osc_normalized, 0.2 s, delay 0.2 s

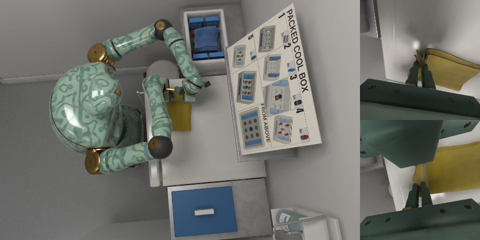R 447 80 57, 35 5 -93, 4 -100 -4, 8. L 512 71 55, -19 4 -98, 3 -100 -5, 10. Base. Camera 470 -306 1277, 1 21 -98, 100 -5 0

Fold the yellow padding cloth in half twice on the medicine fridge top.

[0.000, -0.051, 0.052, 0.013, -0.001, 0.000, 0.92, -0.003, -0.053, 0.049, 0.010, 0.002, -0.001, 0.91, 0.000, 0.000, 0.000]
